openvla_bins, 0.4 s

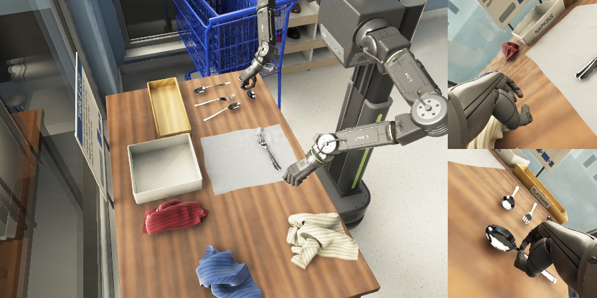R 113 -282 1733, 3 68 74, -95 25 -19, 0, tips 15 31 90, 16 44 91, 6 37 55, -8 35 48, -18 34 44. L 248 113 1281, 3 67 74, 97 -21 15, 8, tips 15 -25 90, 15 -54 92, 6 -37 62, -8 -34 55, -18 -32 50. Base. Camera 1906, -3 -67 -74

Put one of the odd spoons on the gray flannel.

128 120 120 128 128 128 0 128 128 128 128 128 128 128 128 128 128 128 128 128 128 128 128 128 128 128 128 128 25 128 128 128 128 128 128 128 128 128 128 128 128 128 128 128 128 128 128
